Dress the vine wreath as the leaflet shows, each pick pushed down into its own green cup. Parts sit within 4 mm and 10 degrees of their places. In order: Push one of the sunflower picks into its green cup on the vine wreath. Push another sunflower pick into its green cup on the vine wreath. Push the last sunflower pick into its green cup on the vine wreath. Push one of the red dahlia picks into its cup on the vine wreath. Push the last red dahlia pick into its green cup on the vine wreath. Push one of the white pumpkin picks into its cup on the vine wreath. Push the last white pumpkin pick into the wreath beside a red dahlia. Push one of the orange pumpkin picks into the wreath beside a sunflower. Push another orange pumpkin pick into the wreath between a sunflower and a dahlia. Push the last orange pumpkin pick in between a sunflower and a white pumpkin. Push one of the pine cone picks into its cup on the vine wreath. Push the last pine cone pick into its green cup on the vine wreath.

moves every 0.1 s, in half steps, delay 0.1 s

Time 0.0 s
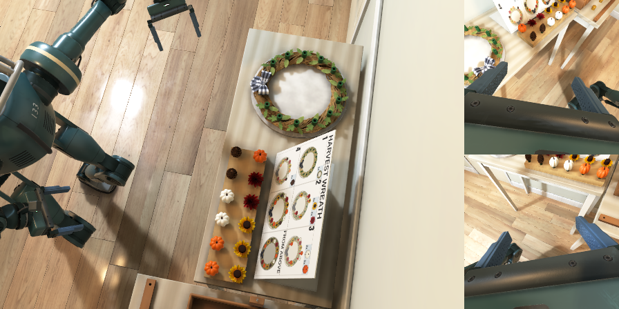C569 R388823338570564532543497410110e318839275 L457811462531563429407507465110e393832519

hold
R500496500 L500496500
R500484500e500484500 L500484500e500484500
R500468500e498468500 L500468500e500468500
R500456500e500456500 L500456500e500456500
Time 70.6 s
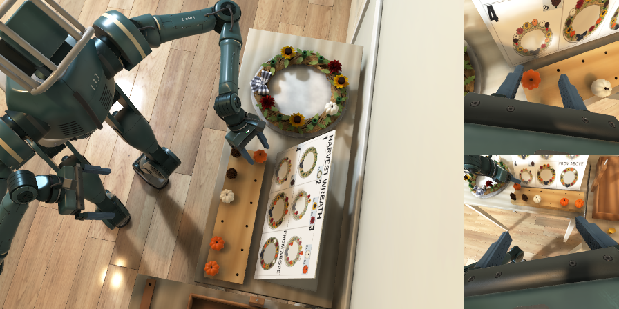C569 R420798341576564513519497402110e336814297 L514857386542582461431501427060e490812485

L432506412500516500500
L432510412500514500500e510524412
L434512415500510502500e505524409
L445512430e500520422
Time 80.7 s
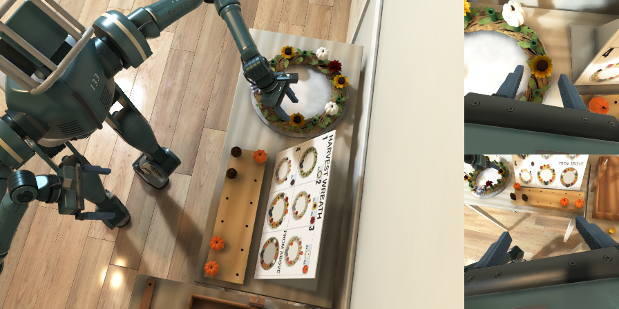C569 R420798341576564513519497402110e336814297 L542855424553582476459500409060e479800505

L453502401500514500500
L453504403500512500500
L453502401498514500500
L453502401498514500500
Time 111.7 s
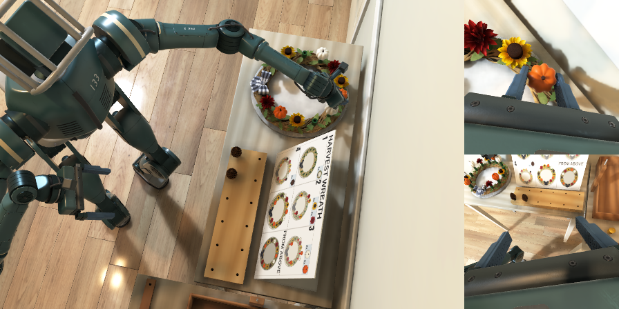C569 R419798341576564513519497402110e336814297 L585867445551582525545500411048e493816471

hold
hold
hold
L494480499
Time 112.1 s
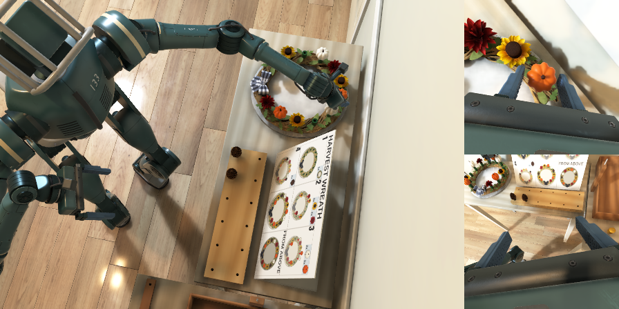C569 R419798341576564513519497402110e336814297 L585867445551582525545500411056e493816470

L487456495500500500494
L473440483498504500500
L458444470500510500500
L446466459500520500500
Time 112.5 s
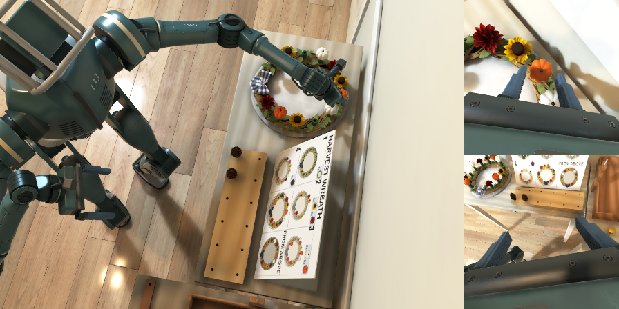C569 R420798341576564513519497402110e336814297 L581857442551582524543499410050e493814474

L438490451500528500500
L431502445500532500500
L426506440501534502500
L424506437501536502500
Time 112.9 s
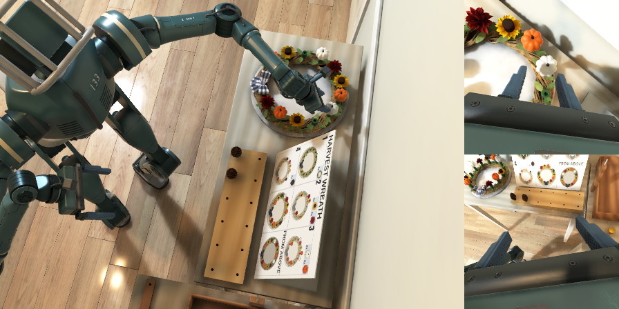C569 R420798341576564513519497402110e336814297 L567855431556582513523499403050e491813483

L422506437500534502500
L424506439500534500500e494492517
L426504440500534500500
L427504442500534502500
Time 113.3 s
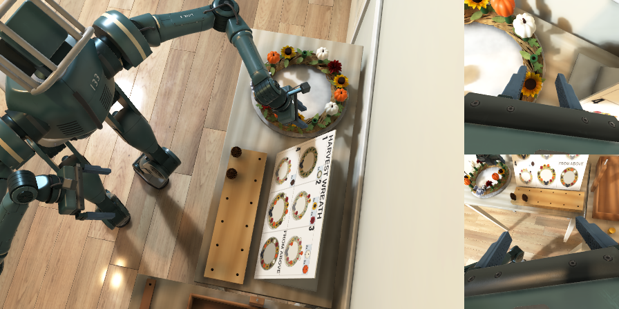C569 R420798341576564513519497402110e336814297 L551855418557582498497500400050e489812488

L427506442500534502500
L427504442500534500500
L427504442500534500500
L427504444502534500500
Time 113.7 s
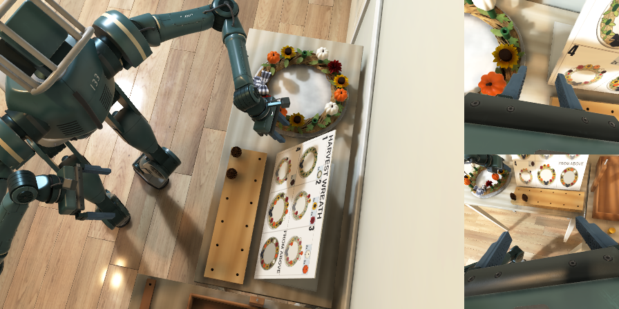C569 R420798341576564513519497402110e336814297 L535856406555582484472500404050e488812488

L428504446502534500500
L428504446500534500500
L428506446500534502500
L437504452500534502500
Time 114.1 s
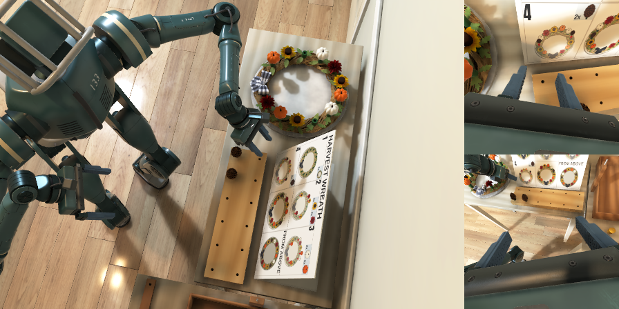C569 R420798341576564513519497402110e336814297 L519857394549582471448501414050e489815486

L441504455500532500500
L434508450500524500500e508514467
L425512443500516500500e511520451
L435512452500510500500e507526452
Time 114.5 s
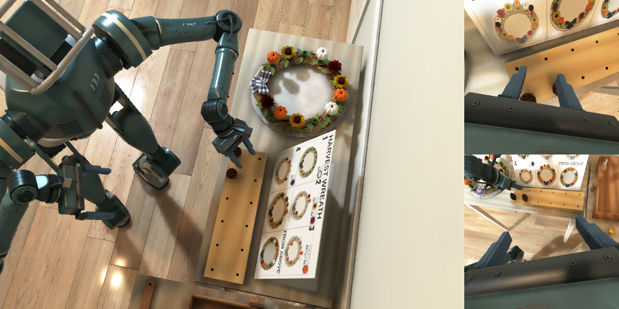C569 R420798341576564513519497402110e336814297 L504858383542582462432501427050e490818480

L452510466500508500500
L475506482
hold
hold
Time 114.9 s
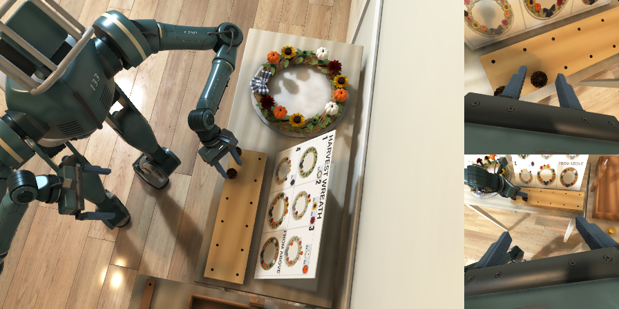C569 R420798341576564513519497402110e336814297 L495860377540582460428501430050e491822472

hold
L500500500
L500502500500500500496
L498518500
L498536500
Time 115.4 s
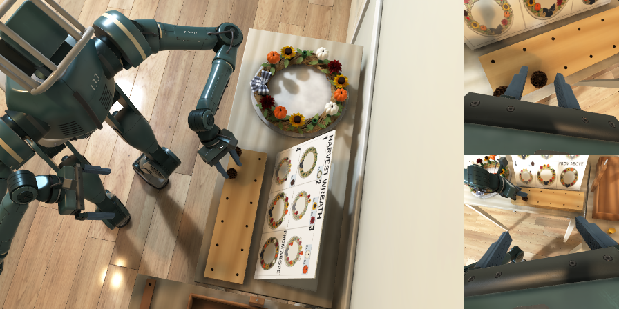C569 R420798341576564513519497402110e336814297 L496861377540582460428501430046e491822472

L500546500
L500546500
L500536500
L500526500
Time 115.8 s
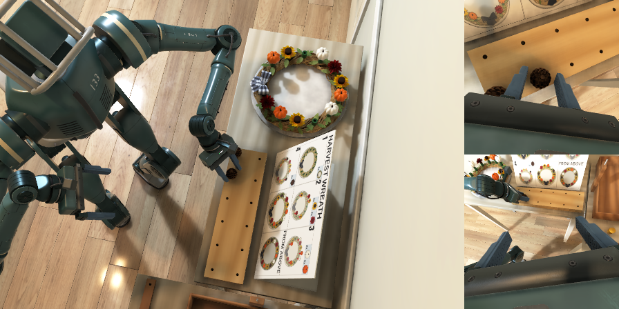C569 R420798341576564513519497402110e336814297 L495870377540582460428501430046e489826473

L500514500
L500504500
hold
L500500500500500500493
hold
